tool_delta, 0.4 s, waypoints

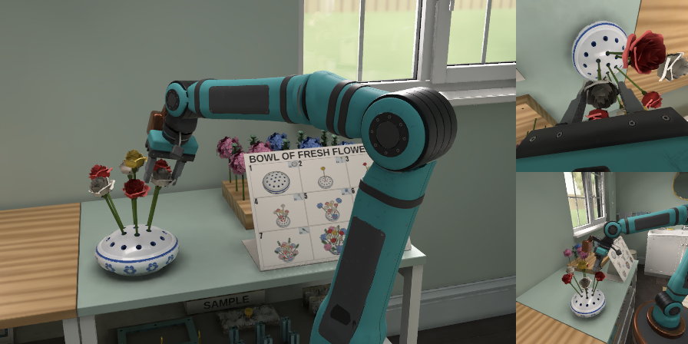R -242 427 1305, -37 90 23, -87 -25 -43, 56. Base. Camera 1423, 0 30 95, 100 1 0

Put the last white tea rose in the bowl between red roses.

R500500503500500500512 B500500500
